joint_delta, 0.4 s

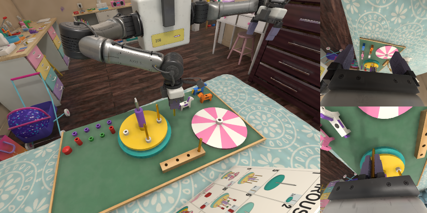R joints 103 37 -113 102 97 -73 163, 523 -169 138, 0 0 -100, 99 -17 0, 9. L joints 87 70 -66 118 108 -98 -36, 419 321 290, 1 -24 -97, 100 4 0, 94. Torso joints 169. Base. Camera 926 -345 542, -70 20 -68, 36 93 -9

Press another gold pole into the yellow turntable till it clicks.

R540616472612485493494491 L498500499501498502500500 T502 B500500500
